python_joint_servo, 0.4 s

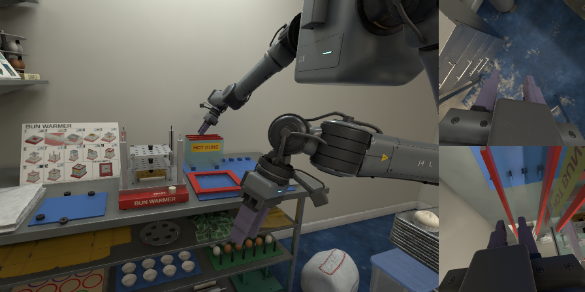R joints 38 30 82 56 47 -90 39, 345 -763 212, 56 7 -83, -20 98 -5, 22. L joints -33 4 3 137 -37 -82 -8, 296 225 208, 34 0 -94, -68 -69 -25, 42. Torso joints 665. Base. Camera 402 621 482, -12 -96 -25, -99 11 5
right.servo_j([0.661, 0.517, 1.437, 0.982, 0.818, -1.577, 0.676])
right.gripper.move(0.022)
left.servo_j([-0.579, 0.074, 0.054, 2.383, -0.637, -1.428, -0.143])
left.gripper.move(0.042)
torso.move(0.665)
base.move(0.000, 0.000, 0.000)

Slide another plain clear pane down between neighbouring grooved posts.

right.servo_j([0.678, 0.536, 1.579, 0.874, 0.721, -1.438, 0.651])
right.gripper.move(0.000)
left.servo_j([-0.579, 0.075, 0.053, 2.382, -0.637, -1.427, -0.142])
